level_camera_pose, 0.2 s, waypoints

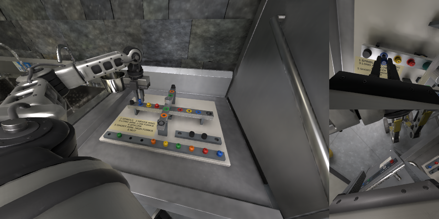R 324 118 -136, 0 100 0, -77 0 64, 110. L -127 308 478, 0 100 0, 98 0 -21, 17. Base. Head 40 38. Camera 415, 0 62 79, 100 0 0
R581530216500600500423500564110 L468577370500600500598500479017 B500500500 E500500

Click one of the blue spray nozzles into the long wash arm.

R581529216500600500423500564110 L468578370500600500598500478000 E499500
